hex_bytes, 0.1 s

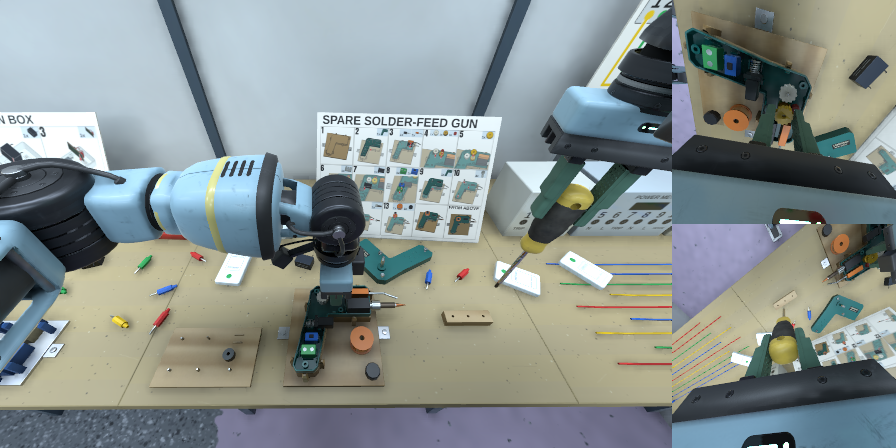R 263 196 219, -1 100 -1, -94 0 33, 31. L 0 429 247, 0 100 0, -1 0 100, 24. Base. Head 0 45. Camera 498, 0 71 71, 100 0 0

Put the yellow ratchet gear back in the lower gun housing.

800800800800800800FF2801801823800800800CE4800800800800800
